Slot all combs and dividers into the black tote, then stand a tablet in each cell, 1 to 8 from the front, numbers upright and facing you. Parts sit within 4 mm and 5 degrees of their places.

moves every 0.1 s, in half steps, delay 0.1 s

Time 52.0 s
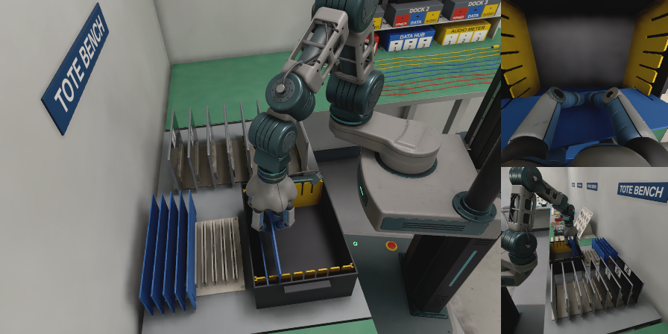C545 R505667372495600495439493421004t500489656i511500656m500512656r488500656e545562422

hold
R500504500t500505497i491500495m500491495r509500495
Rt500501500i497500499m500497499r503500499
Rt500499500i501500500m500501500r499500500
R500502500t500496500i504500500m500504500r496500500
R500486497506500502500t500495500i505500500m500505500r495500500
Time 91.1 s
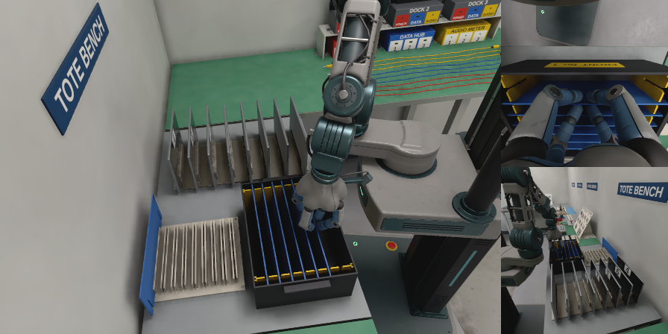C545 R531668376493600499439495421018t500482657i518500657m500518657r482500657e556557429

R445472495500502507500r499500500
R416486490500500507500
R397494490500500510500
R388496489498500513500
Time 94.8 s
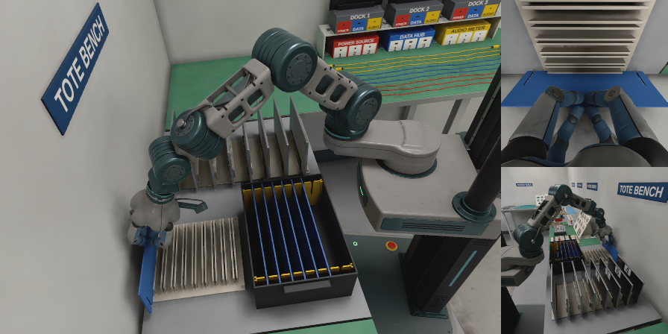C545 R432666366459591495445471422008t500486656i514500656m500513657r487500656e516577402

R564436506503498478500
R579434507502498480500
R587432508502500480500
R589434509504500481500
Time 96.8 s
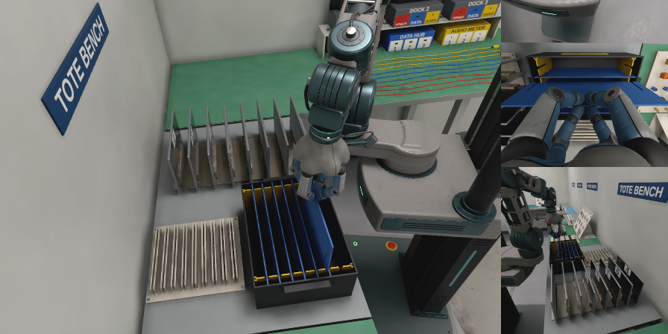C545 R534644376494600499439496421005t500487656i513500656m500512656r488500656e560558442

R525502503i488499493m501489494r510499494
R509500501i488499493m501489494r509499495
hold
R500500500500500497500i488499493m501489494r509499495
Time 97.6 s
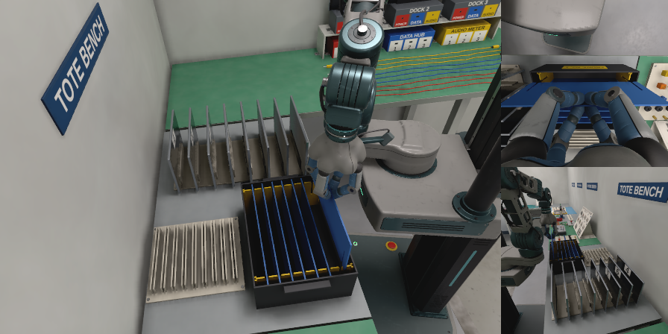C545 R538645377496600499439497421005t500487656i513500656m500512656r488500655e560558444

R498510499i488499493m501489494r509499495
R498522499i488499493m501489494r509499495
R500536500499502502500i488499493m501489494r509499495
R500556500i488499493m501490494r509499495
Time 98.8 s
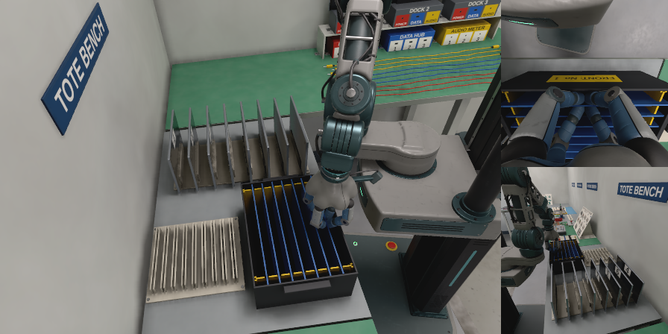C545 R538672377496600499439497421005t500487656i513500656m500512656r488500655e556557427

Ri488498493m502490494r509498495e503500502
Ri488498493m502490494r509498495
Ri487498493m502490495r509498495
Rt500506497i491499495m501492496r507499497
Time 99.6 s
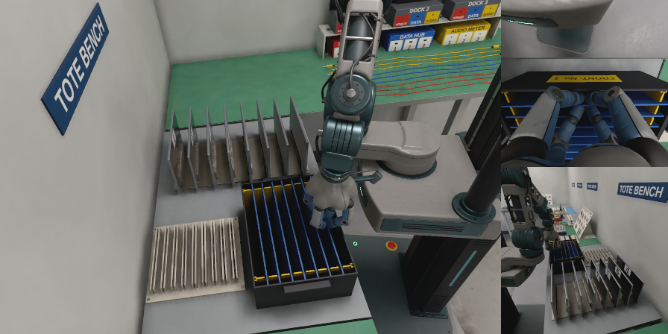C545 R538672376496600499439497421008t500486656i514500656m500513656r486500656e555557427

hold
R502496501m500501500r499500500
R502474501i501500500
R499450502
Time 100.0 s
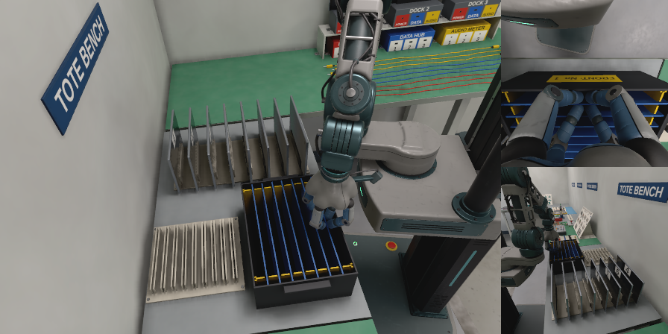C545 R538670377496600499439497421012t500484656i516500656m500515656r484500656e556557430

R498432503t500499500i502500500m500502500r499500500
R493430507t500498501i502500501m500503501r498500501
R477446523t500497501i503500501m500503501r497500501e515498540
R457470543m500503501
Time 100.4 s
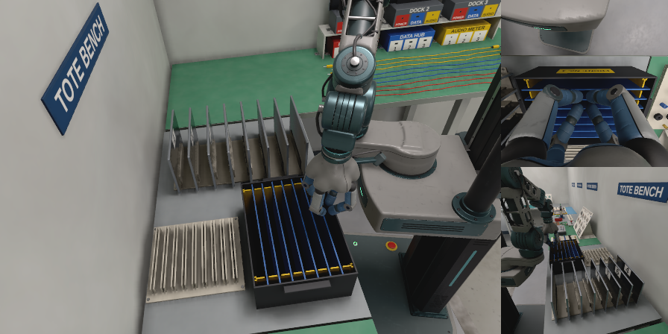C545 R536656379496600499439496421016t500482657i518500657m500517657r483500656e559558440

R440484560r498500501
R430490571
R425492574501500498500e514498518
R426494577
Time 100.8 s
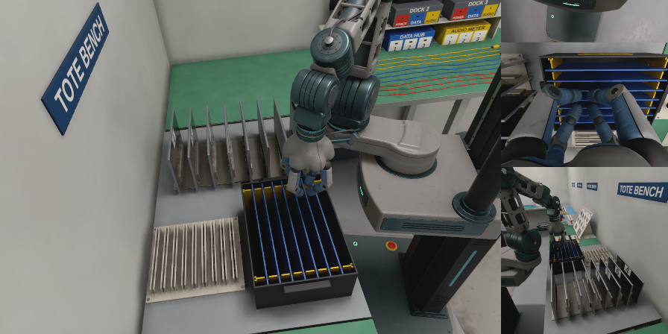C545 R522654393497600499439497421020t500481657i519500657m500519657r481500657e564557445

R426494580r499500500
R422492575
R422492575500500500500
R424492576
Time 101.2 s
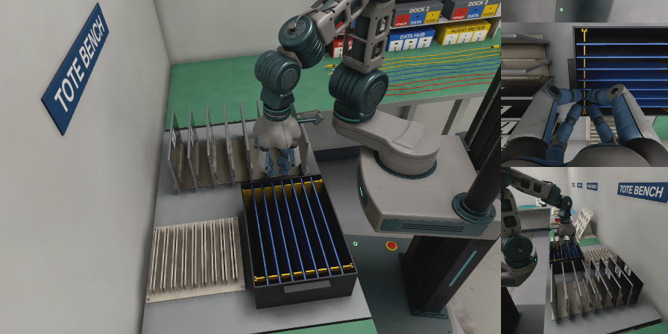C545 R506652409498600499439498421020t500481657i519500657m500519657r480500657e562557446

R424492576
R425492574503500500500
R424492576
R425494574
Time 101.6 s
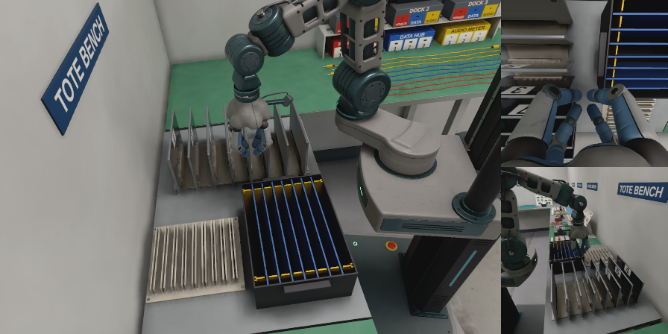C545 R490650425499600499439499421020t500481657i519500657m500519657r480500657e554559445

R425494574
R424492576
R424492576500500500500
R425494574
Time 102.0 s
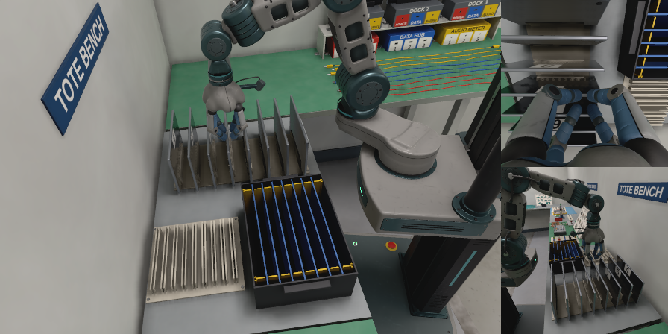C545 R473649442499600499439499421020t500481657i519500657m500519657r480500657e542562448

R430498571
R436504563503502500500
R456518542
R476530520502500501500
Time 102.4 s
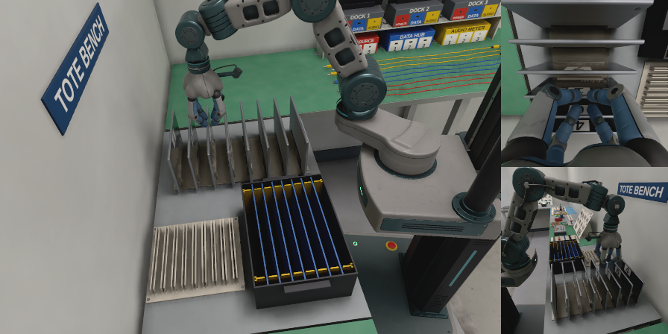C545 R461650455501600500438500421020t500481657i519500657m500519657r480500657e530568451

R493522507
hold
hold
hold
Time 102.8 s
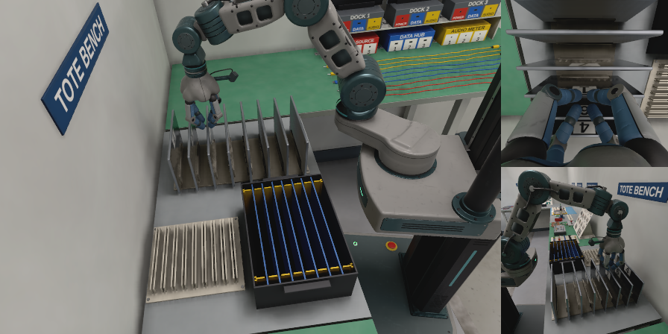C545 R460653456500600500439500421020t500481657i519500657m500519657r480500657e529569451

hold
R500512500t500498500i502500500m500502500r498500500
R500524500
R498526499r499500500
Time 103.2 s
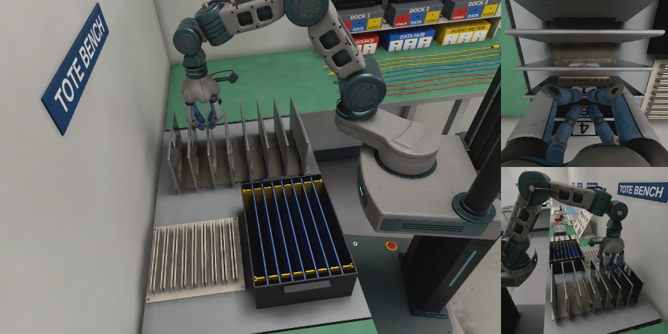C545 R459655456500600500439500421022t500479657i520500657m500520657r479500657e529569451

R500522500
R500514500
hold
hold
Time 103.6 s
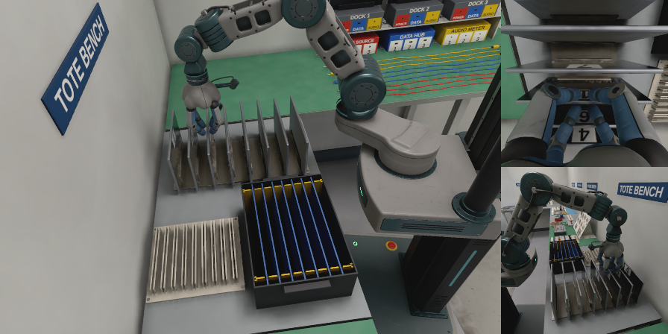C545 R459659456500600500439500421023t500479657i521500657m500521657r479500657e528570451

hold
R500502500t500504500i496500500m500495500r504500500
hold
R500502503t500504500m500495500r504500500
Rt500504500i496500500m500495500r505500500
R500500500t500499500i498500500m500499500
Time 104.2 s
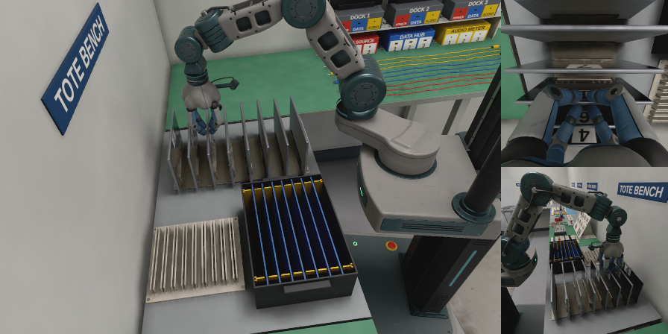C545 R459659456500600500439500421016t500482657i518500657m500517658r482500657e528570452

Rt500504498i493500497m500492496r507500497
Rt500514492i479500487m500477486r521500487
R500500500t500523485i467500476m500466475r532500476
Rt500524484i465500474m500464473r534500474
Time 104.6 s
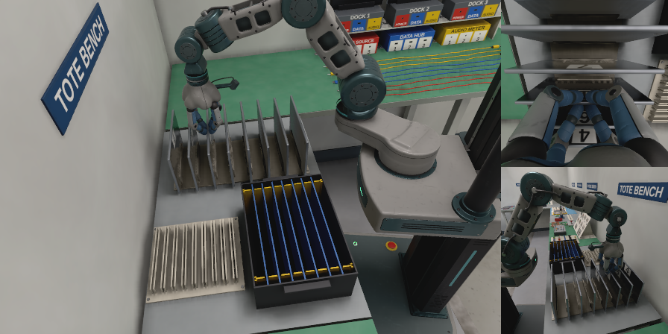C545 R459659456500600500439500421010t500485656i515500656m500514656r486500656e528570452

Rt500523485m500466474
R500494500t500522487i467500476m500466475
R500490500
R500468497
R501444491
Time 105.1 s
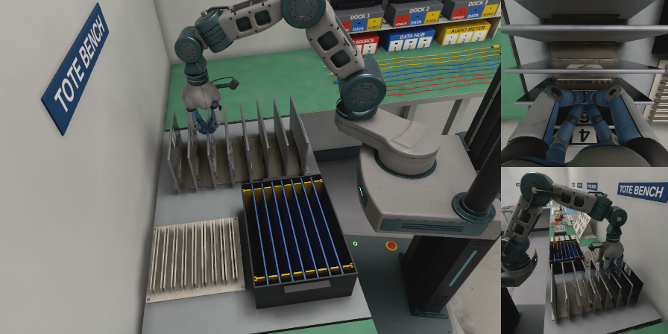C545 R459658456500600500439500421009t500485656i515500656m500514656r486500656e528570451

R505426476
R506414460
R506414443e519486479
R508418430
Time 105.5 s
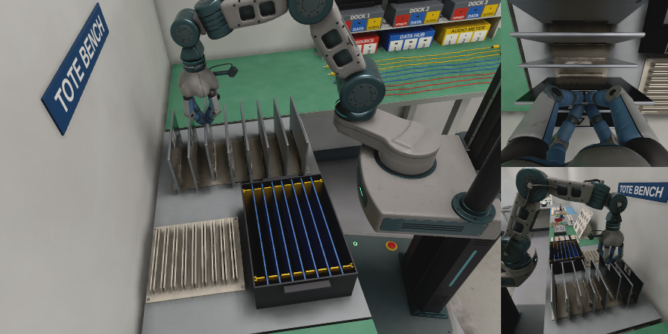C545 R460642450499600500439500421009t500486656i515500656m500514656r486500656e532566448

R512422425
R511424422
R521428422
R534436424
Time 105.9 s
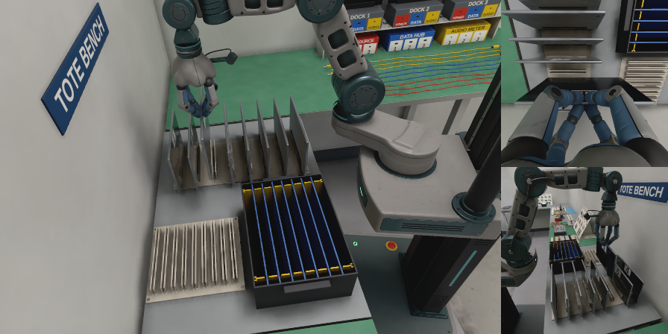C545 R462626434499600500439500421009t500486656i515500656m500514656r486500656e535563441

R557454430
R577474437
R590488446
R595494449
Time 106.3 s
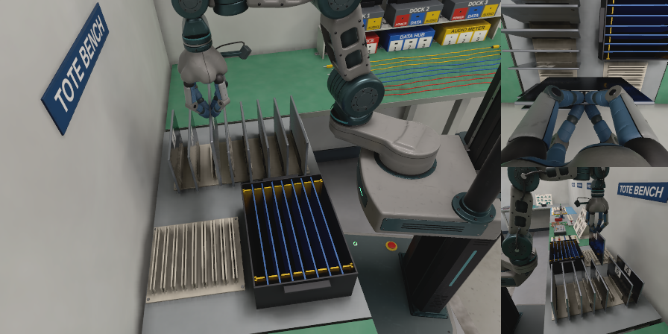C545 R476619419499600500439500421009t500486656i515500656m500514656r486500656e548559439

R596498451
R596498451
R596498451
R596498448
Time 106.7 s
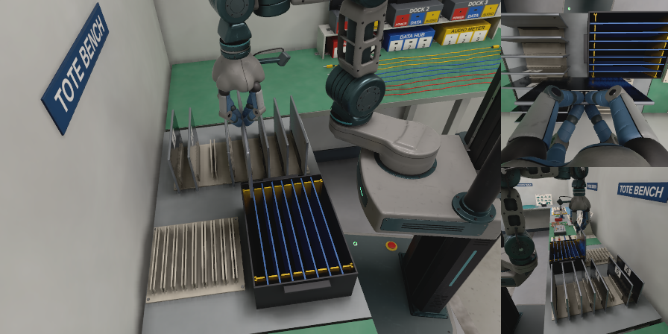C545 R496619409499600500439499421009t500486656i515500656m500514656r486500656e562557442

R596498448
R596498448
R595498449
R593502448
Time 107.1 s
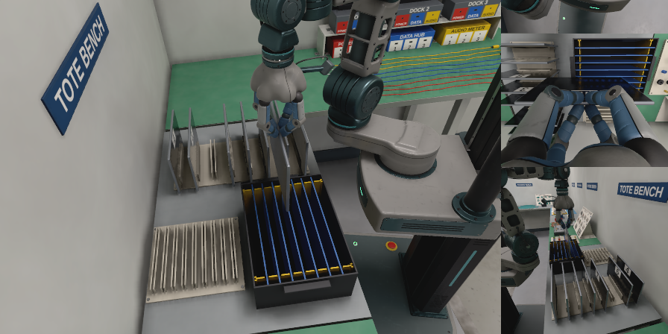C545 R516619398499600500439499421009t500486656i515500656m500514656r486500656e569559449

R585512445
R572522443
R559534441
R549540441
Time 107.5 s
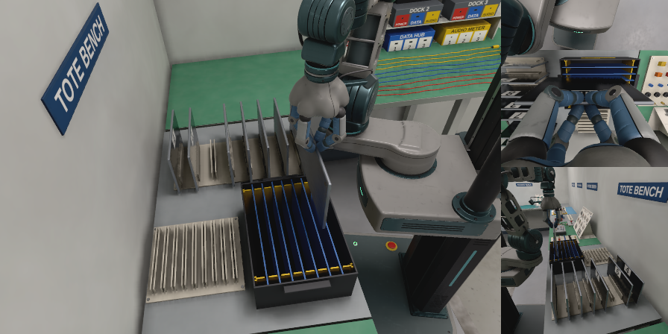C545 R533622387499600500439500421009t500486656i515500656m500514656r486500656e565561451

R537538451
R527528462
R515514479
R506504492
